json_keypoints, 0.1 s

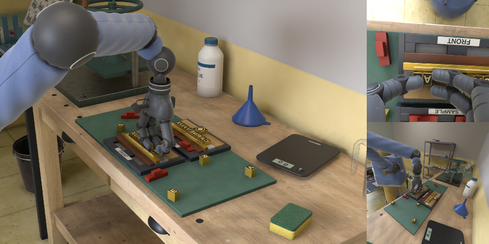R 492 -611 924, -3 6 -100, 51 86 3, 13, tips 0 -19 159, 15 16 161, -15 16 161. Base. Camera -680 -1281 1626, 81 41 -42, 45 -89 1
{"arm": {"points": [495.6, -617.8, 1044.0, 483.5, -625.1, 923.8, 500.0, -596.9, 924.8], "thumb": [0.0, -19.3, 159.0], "index": [15.2, 15.9, 161.0], "middle": [-15.2, 15.8, 161.2]}, "base": [0.0, 0.0, 0.000]}

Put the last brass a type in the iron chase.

{"arm": {"points": [496.4, -618.4, 1046.4, 482.0, -629.5, 926.0, 503.1, -593.6, 927.3], "thumb": [0.0, -23.2, 158.5], "index": [15.2, 21.3, 160.5], "middle": [-15.2, 21.2, 160.6]}}
